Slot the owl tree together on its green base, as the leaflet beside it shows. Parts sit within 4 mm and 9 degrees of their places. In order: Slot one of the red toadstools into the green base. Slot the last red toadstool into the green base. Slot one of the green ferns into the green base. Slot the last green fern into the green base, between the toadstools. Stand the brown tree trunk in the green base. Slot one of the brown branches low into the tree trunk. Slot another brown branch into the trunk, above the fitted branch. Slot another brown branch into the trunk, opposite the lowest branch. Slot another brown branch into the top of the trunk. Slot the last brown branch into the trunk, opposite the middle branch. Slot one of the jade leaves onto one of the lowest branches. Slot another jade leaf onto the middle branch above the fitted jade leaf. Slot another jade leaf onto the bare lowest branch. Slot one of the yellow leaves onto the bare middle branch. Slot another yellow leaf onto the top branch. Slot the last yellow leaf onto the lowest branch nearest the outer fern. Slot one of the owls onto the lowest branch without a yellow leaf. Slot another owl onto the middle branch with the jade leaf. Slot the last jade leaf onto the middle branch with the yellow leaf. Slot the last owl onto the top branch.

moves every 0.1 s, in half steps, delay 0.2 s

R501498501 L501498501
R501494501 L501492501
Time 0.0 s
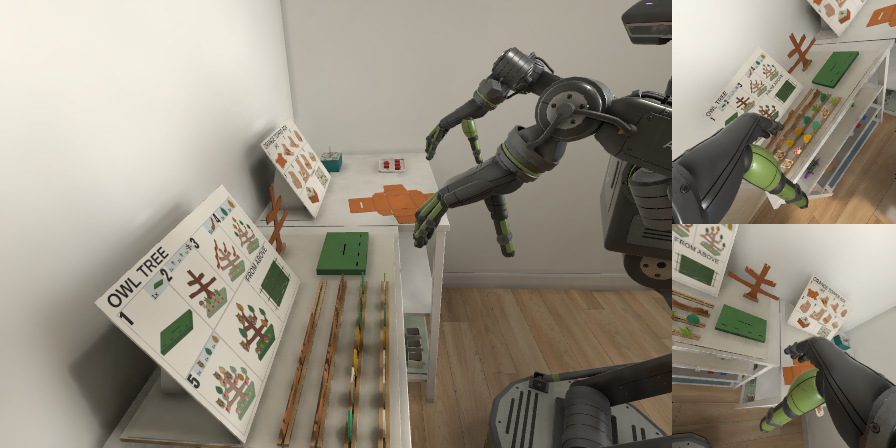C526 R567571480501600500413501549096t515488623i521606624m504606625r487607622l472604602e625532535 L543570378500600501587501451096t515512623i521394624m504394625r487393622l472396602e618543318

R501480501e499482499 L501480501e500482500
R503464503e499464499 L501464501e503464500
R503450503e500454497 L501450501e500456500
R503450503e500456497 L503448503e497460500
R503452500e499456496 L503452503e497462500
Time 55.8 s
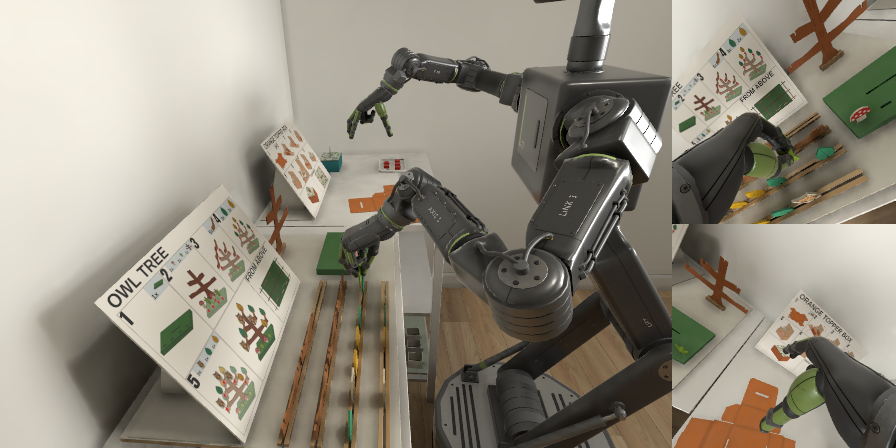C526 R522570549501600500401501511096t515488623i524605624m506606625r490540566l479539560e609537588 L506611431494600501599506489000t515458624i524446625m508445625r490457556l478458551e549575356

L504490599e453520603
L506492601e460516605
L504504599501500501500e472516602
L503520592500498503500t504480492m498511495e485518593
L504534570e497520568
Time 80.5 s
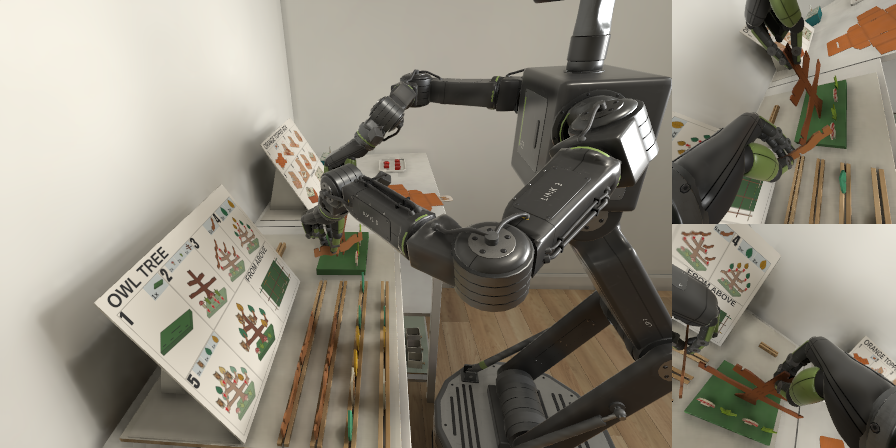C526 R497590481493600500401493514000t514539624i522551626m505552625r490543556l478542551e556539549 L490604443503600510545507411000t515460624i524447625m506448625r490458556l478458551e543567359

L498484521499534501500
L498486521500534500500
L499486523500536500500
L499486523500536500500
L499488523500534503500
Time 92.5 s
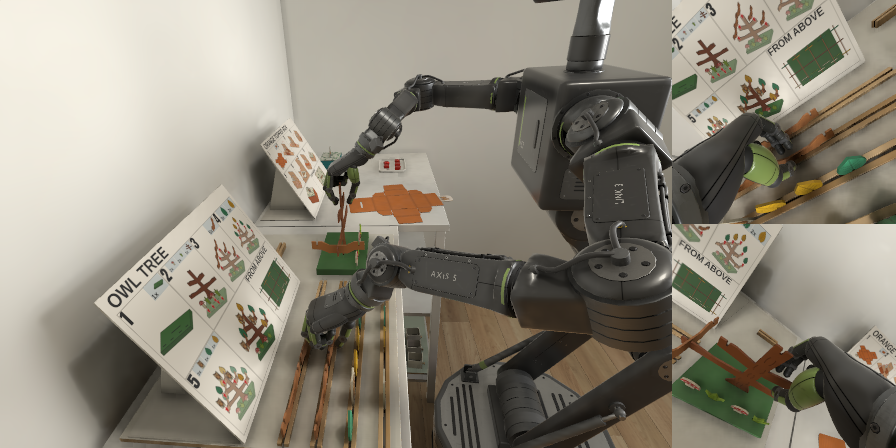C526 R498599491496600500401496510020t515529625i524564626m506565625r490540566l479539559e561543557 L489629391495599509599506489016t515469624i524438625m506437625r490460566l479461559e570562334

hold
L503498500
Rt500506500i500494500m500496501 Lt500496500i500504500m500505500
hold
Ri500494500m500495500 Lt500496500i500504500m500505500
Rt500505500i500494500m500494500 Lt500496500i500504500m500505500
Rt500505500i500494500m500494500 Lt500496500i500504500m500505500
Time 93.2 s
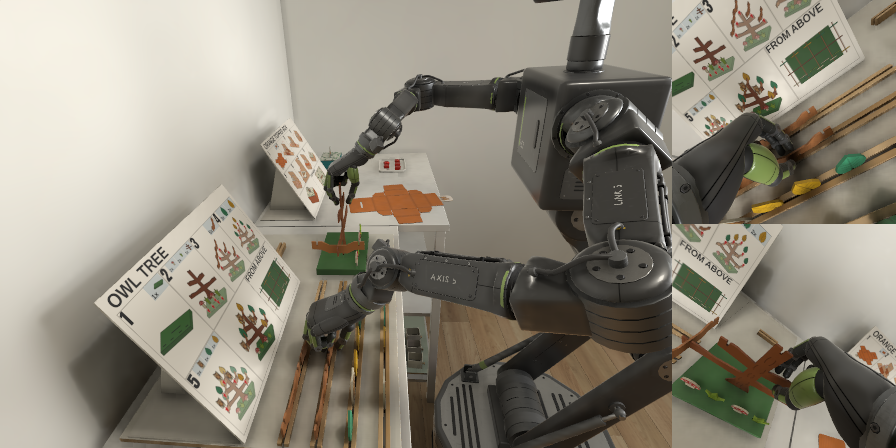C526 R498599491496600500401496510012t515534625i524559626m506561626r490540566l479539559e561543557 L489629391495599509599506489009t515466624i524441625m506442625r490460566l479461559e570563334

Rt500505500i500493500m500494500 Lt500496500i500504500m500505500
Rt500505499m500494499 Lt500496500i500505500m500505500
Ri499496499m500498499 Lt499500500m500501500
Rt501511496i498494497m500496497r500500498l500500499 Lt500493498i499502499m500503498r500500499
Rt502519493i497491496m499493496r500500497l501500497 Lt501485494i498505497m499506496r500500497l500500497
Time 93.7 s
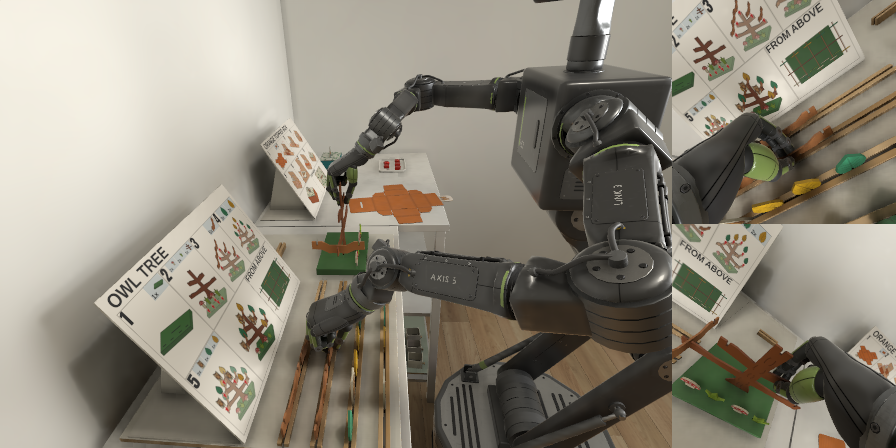C526 R498599491496600500401496510000t515538625i525553627m506554626r490540566l479539559e561543557 L489629391495599509599506489001t515462625i524447626m506447626r490460566l479461559e570563334

Rt502521491i497490495m499492495 Lt502479491i498507496m499509494l501500497
Ri497488495m499492496r500500497 Lt502481492m499509495r500500497
Rr500500497l501500498 L503494503i498509497m500510495r500500497l501499498
Rt503519492m499491496l500500498 L503484503l501499498
Rr500500497l500500498 L501472501r500500497l500500498
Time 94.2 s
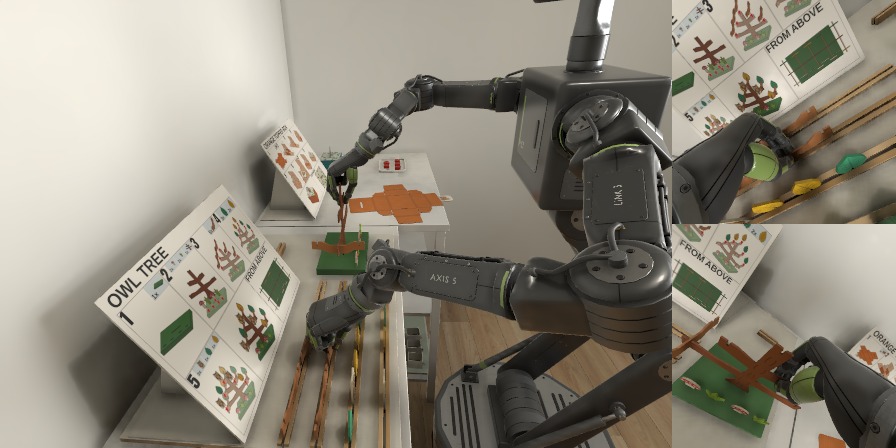C526 R498599491496600500401496510000t515540624i524553626m506553625r490540562l479539557e561543557 L489629391495599509599506489000t515460624i524447625m506447625r490460562l479461556e570563334

Rr500500497l500500498 L501466501m498510495r500500497l500500498
L503464503
R503496503t502519492m500492496r499501498l500501498 L504468502r500499497l500499498
L503476500
L501486501
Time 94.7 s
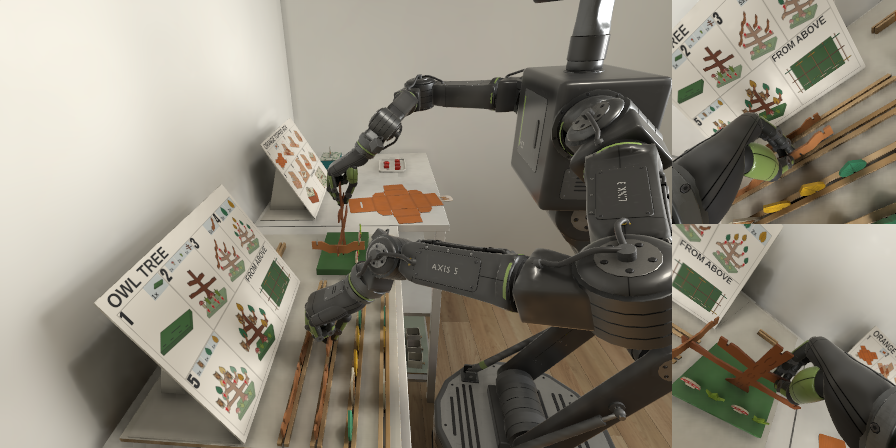C526 R498599491496600500401496510000t515540624i524553626m506553625r491540558l479539553e561543557 L489622391495599509599506489000t516460624i524447625m507448625r491460559l479460553e571560333

Rr500501499l500501499 Lr499499499l500499499
hold
hold
Rr500501499l500501499 Lt502482493r500498499
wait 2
R503494503r500502499
hold
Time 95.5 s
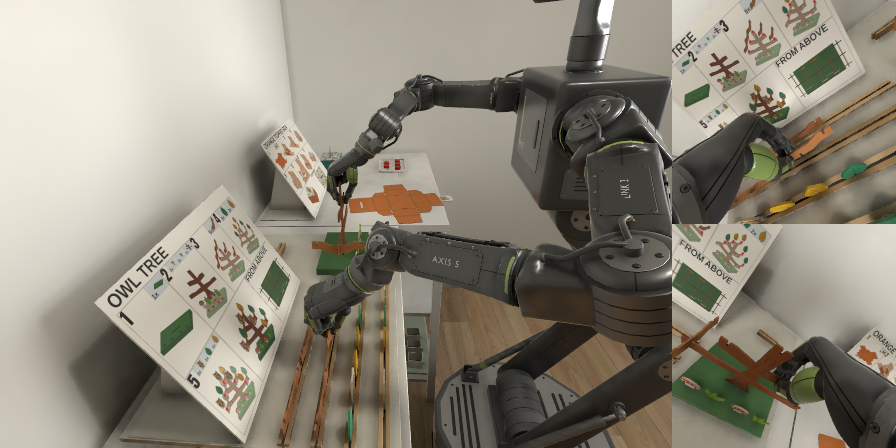C526 R498599491496600500401496510000t515540624i524553626m506553625r490542556l478542551e561543557 L489620391495599509599506489000t516460624i524447625m507448625r490457556l478458551e571559333

hold
hold
L504474504500502500500
L502452511500508500500
L503450530500518500500
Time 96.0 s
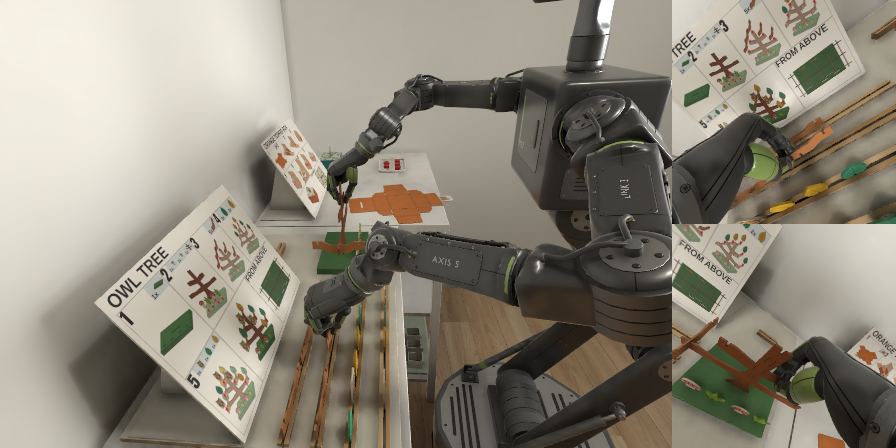C526 R498599491496600500401496510000t515540624i524553626m506553625r490543555l478542551e561543557 L489618392495599509599506488000t516460624i524447625m507448625r490457556l478458551e571559332

L504462548500528500500
L502468558501534501500
L502472561501536501500
L502472561501536501500
L503472560501536501500
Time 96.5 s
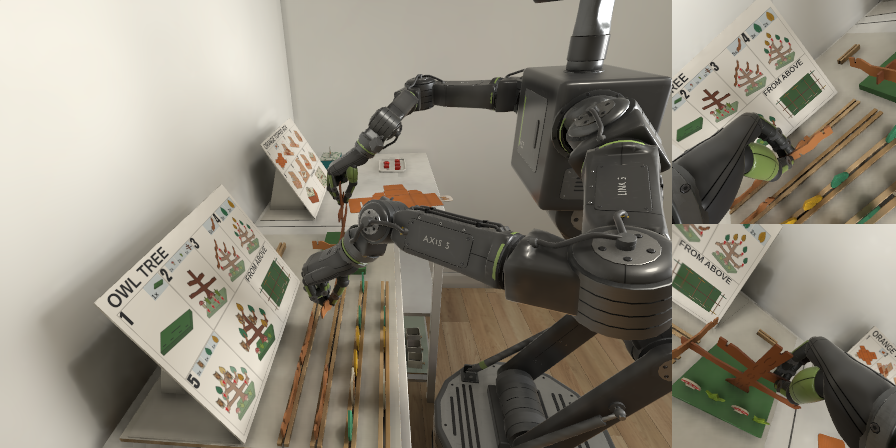C526 R498599491496600500401496510000t515540624i524553626m506553625r490543555l478542551e561543557 L489609404497599510593507464000t516460624i524447625m507448625r490457556l478458551e567559335

L503472560500536500500
L505472561501536499500
L503472562503536500500
L503474560501536501500e460500531
L503474560501536501500
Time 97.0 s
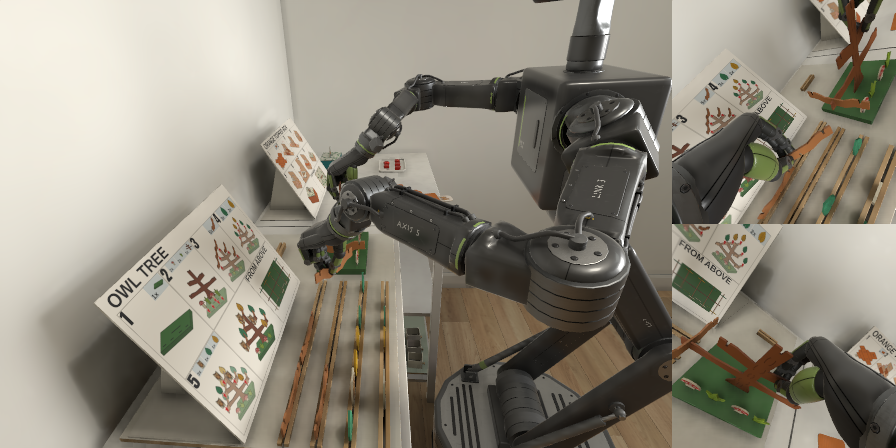C526 R498599491496600500401496510000t515540624i524553626m506553625r490543555l478542551e561543557 L489602420500599512576508435000t516460624i524447625m507448625r490457556l478458551e558561341

L503472560500536500500
L505472561500536500500
L503472562501536501500
L502472561501536501500
L503472560500536500500
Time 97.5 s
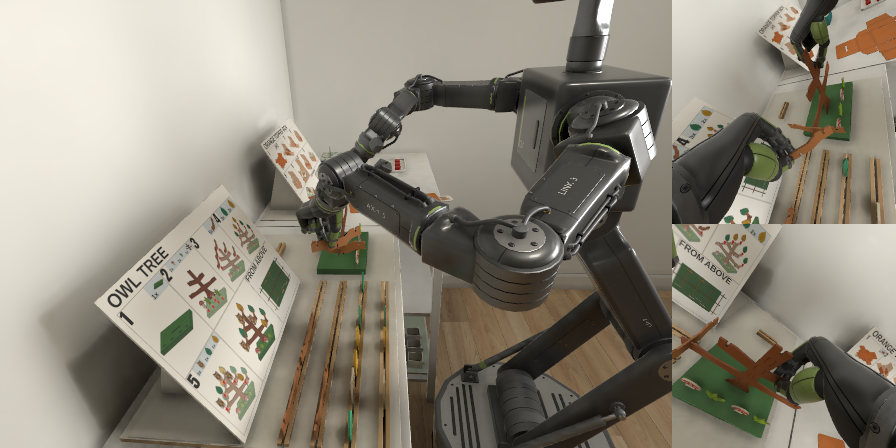C526 R498599491496600500401496510000t515540624i524553626m506553625r490543555l478542551e561543557 L490595436504599512550509414000t516460624i524447625m507448625r490457556l478458551e546562352

L505472561500536500500
L505472561503536500500
L503472560503536500500
L503472560501536501500
L503474560500534500500
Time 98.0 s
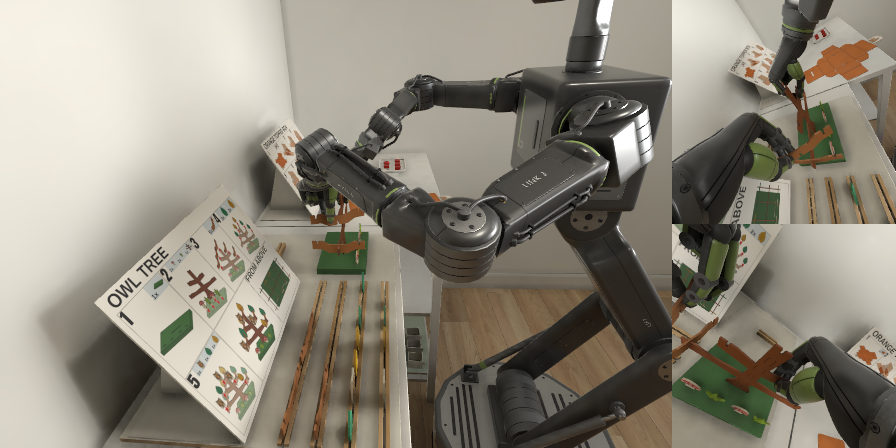C526 R498599491496600500401496510000t515540624i524553626m506553625r490543555l478542551e561543557 L490588452508599512518510402000t516460624i524447625m507448625r490457556l478458551e536561368

L503476557500532500500
L504486548501528501500
L504498537501522501500
L505510520500512500500
L504516507500506500500
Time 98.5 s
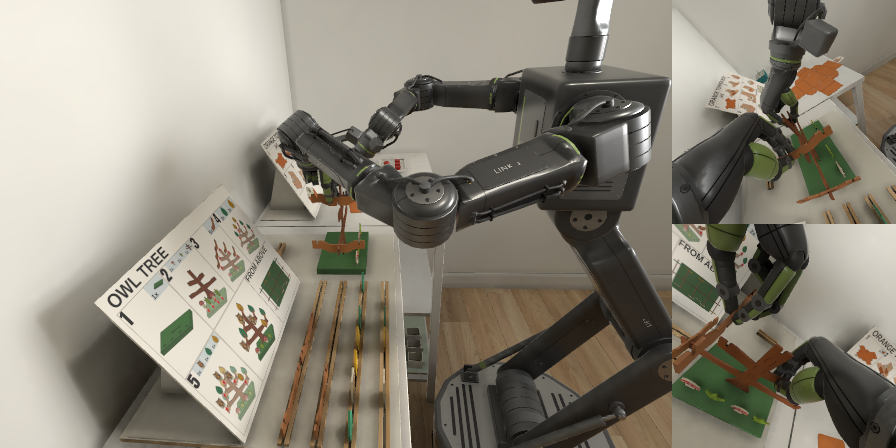C526 R498599492496600500401496510000t515540624i524553626m506553625r490543555l478542551e561543557 L490584465510599510490511401000t516460624i524447625m507448625r490457556l478458551e529559385

L503514500
L501508499
Ri497487495m499493497
L503500500
hold
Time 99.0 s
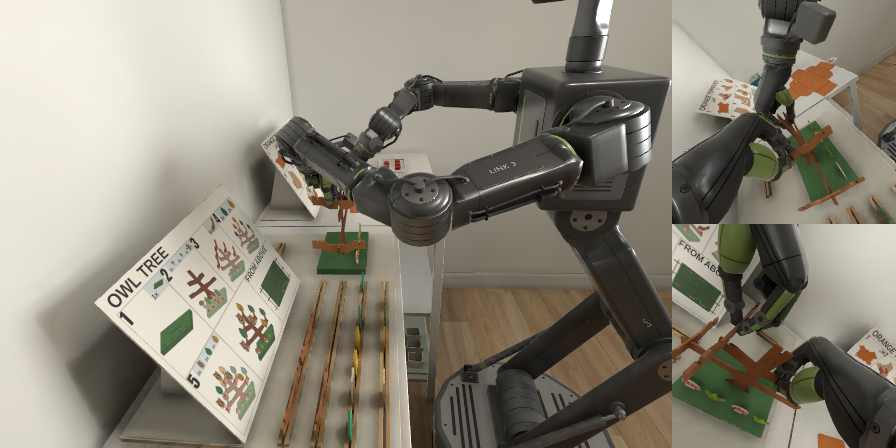C526 R498599491496600500401496510000t515540624i524553626m506553625r490543555l478542551e561543557 L490588466510599509487511401000t516460624i524447625m507448625r490457556l478458551e529560387

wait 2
L503500500
L501502501497498500500
L501504501
hold
L503500500
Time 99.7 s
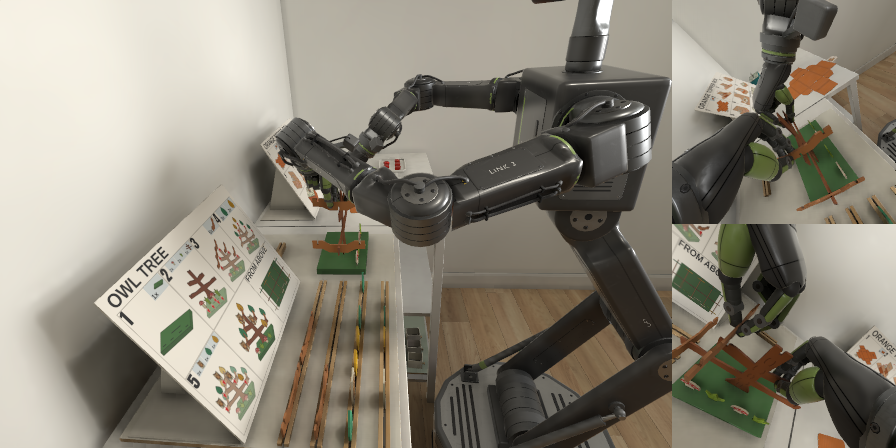C526 R498599492496600500401496510000t515540624i525552626m506553625r490543555l478542551e561543557 L490588467511599508488510401000t516460624i524447625m507448625r490457556l478458551e529560387

hold
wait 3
L504498499501500499500
L504500499504500499500
L504502499
L503502500
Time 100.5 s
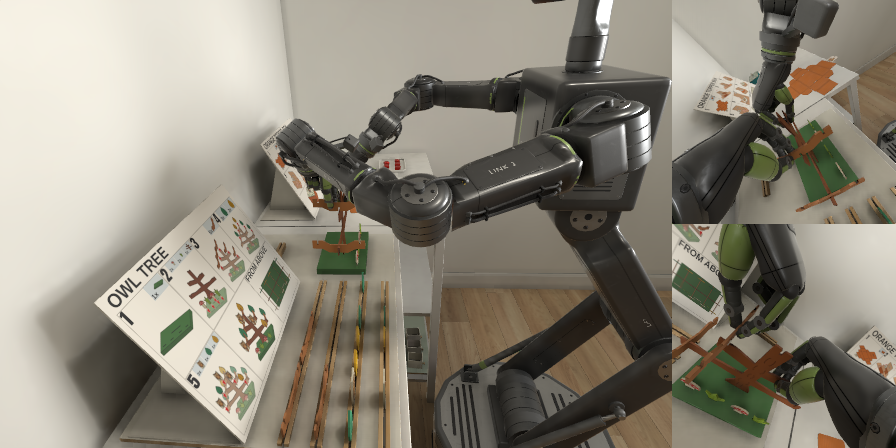C526 R498599492496600500401496510000t515540624i525552626m506553625r490543555l478542551e561543557 L490589467511599510488511401000t516460624i524447625m507448625r490457556l478458551e529561387

L503504500
L503506500500500503500
Ri495487494m500494497 L504506499500500506500
L506504500501500507500e502498490
L506508500501500507500
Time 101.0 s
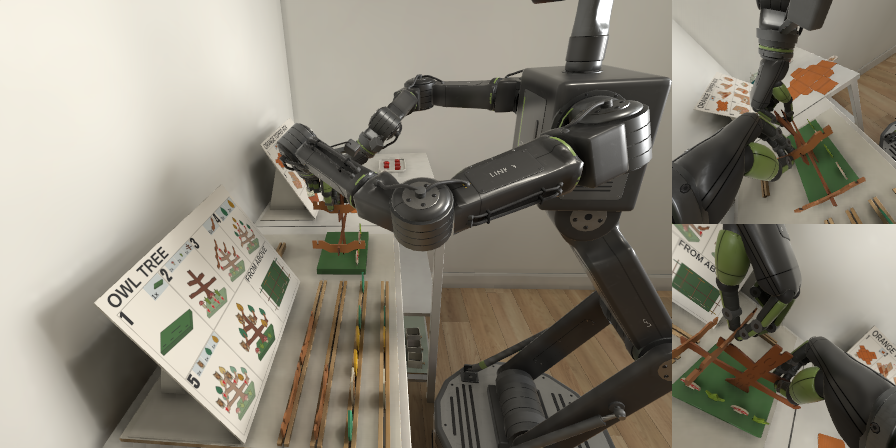C526 R498599491496600500401496510000t515540624i524552626m506553625r490543555l478542551e561543557 L490590467509599510488511401000t516460624i524447625m507448625r490457556l478458551e530562386

R503498500 L503510500
L503510500
L501510501
L501510501500502500500
L501508501
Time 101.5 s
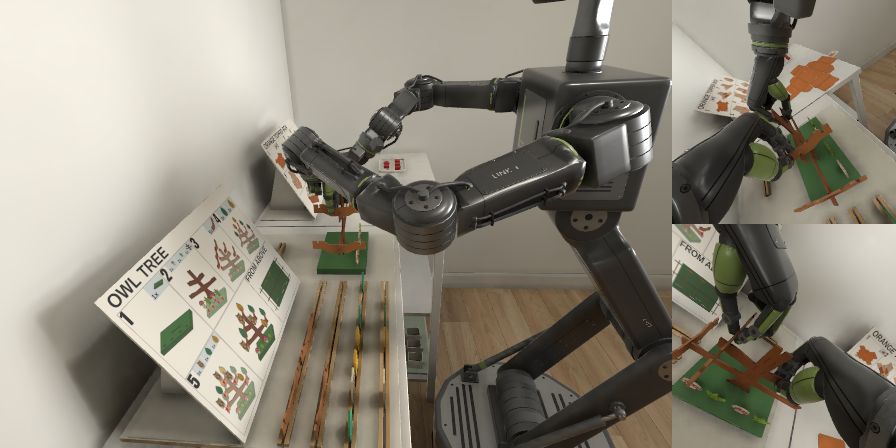C526 R499599491496600500401496510000t514540624i522552626m506553625r490543555l478542551e561543557 L490593467506599511488511401000t516460624i524447625m507448625r490457556l478458551e530562384

L503508500
L504506502
L503504500
hold
L501502501497500497500
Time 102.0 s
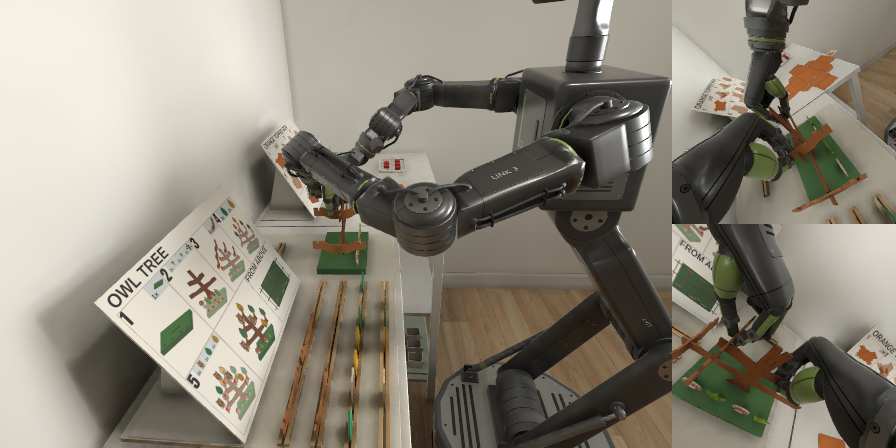C526 R499599491496600500401496510000t514540624i522552626m506553625r490543555l478542551e561543557 L490594467506599511487512402000t516460624i524447625m507448625r490457556l478458551e530563385

L501500501498500491500
L501498501499500490500
L501496501
hold
hold
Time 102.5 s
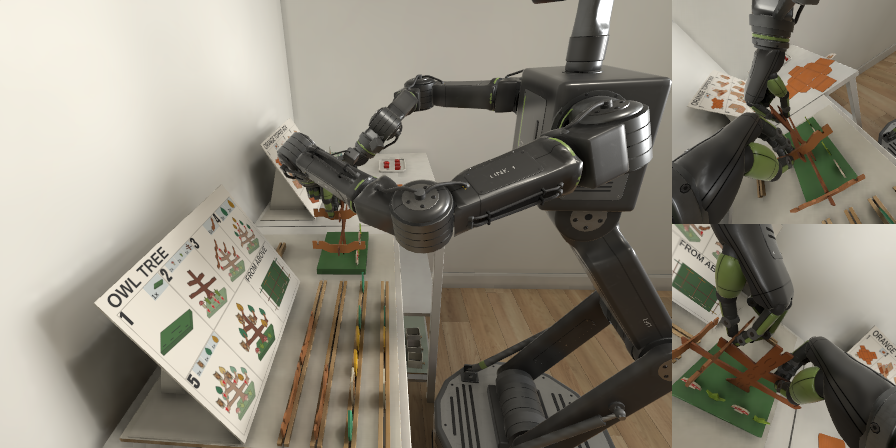C526 R498599491496600500401496510000t514540624i522552626m506553625r490543555l478542551e561543557 L490595467512599510488511401000t516460624i524447625m507448625r490457556l478458551e530563387

hold
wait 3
L503498500504500504500
L503498497510498507500
L503496497510498507500
L503498497507498505500
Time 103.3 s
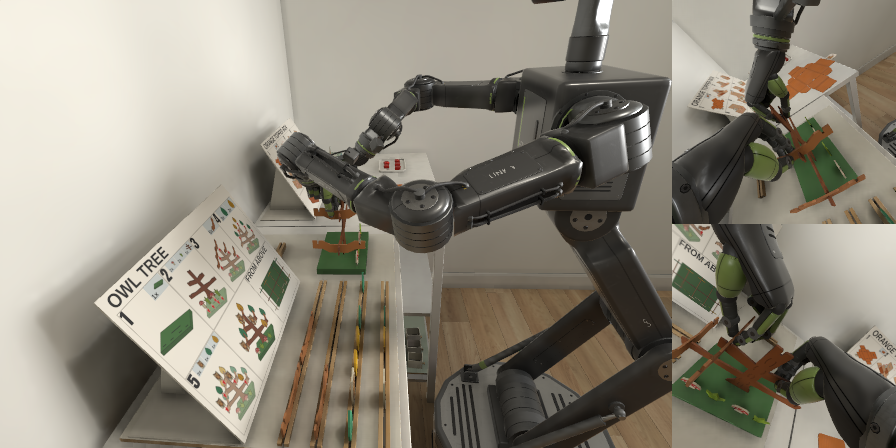C526 R498599491496600500401496510000t514540624i522552626m506553625r490543555l478542551e561543557 L490595467510599512488513402000t516460624i524447625m507448625r490457556l478458551e531564385

hold
L503498500501500501500
hold
hold
hold
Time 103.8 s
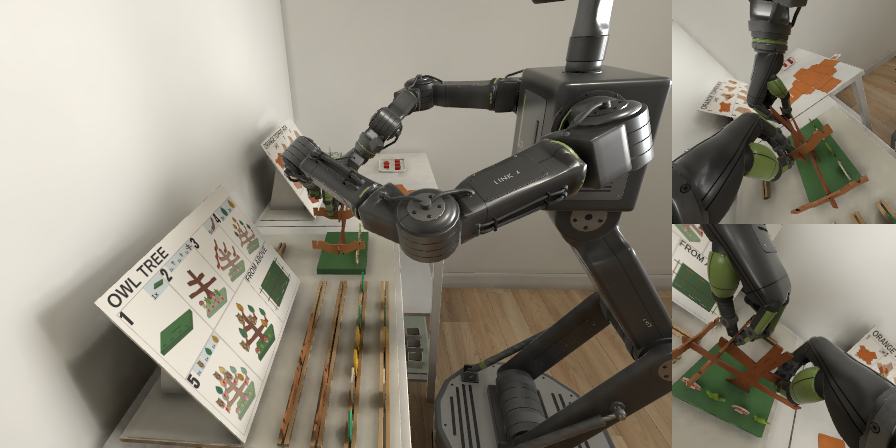C526 R498599491496600500401496510000t514540624i522552626m506553625r490543555l478542551e561543557 L490594467506598516488517402000t516460624i524447625m507448625r490457556l478458551e531565383

R503496500500502500500t501510497i499493498m500497499 Lt501491497i499504498m499505498
Rt501500500i500499500m500499500 L501498501500502500500t500501500i500501500m500501500
Rt500498500i500502500m500502500 Lt500502500i500498500m500498500
Rt500496500i500504500m500504500 L503498500500498500500t500504500i500496500m500496500
R501498501500498500500t500490500i500513500m500511500r500499502l500499501 Lt500507500i501490500m500490499r500501502l500501502
R501494501t500490500i500513500m500510500r500496504l501497503 L503494500t500508500i500492500r500504503l500501504
